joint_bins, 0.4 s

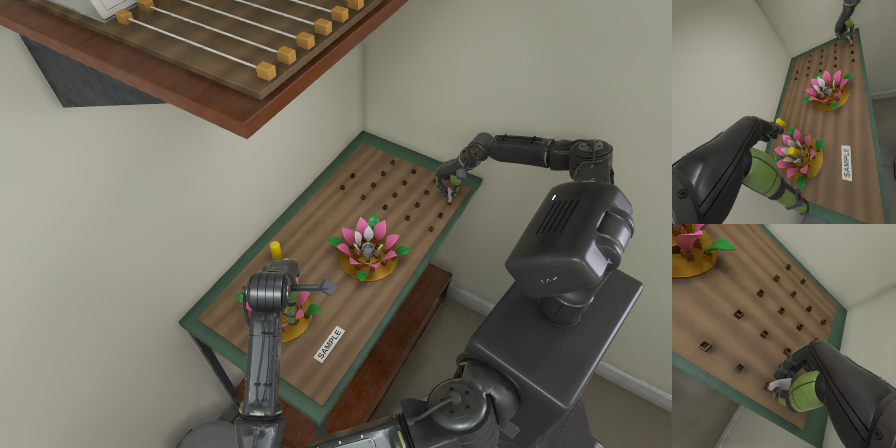R joints 63 71 -84 77 87 -45 -4, 481 -486 63, -21 -5 -98, 96 16 -22, 10, tips 15 34 125, 24 59 126, 7 59 126, -10 40 66, -21 39 60. L joints 67 57 -46 113 84 -80 5, 461 201 311, 0 0 -100, -70 72 0, 96, tips 15 12 123, 21 -106 124, 4 -106 125, -13 -107 122, -28 -104 102. Torso joints 477. Base. Camera 15 488 1192, 45 -44 -78, -73 -68 -4

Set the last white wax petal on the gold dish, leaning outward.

127 128 128 128 128 129 128 0 128 132 128 128 123 128 128 123 128 128 128 128 128 128 128 128 128 128 128 128 128 128 255 128 128 128 128 128 128 128 128 128 128 128 128 128 128 128 128 128 128 128
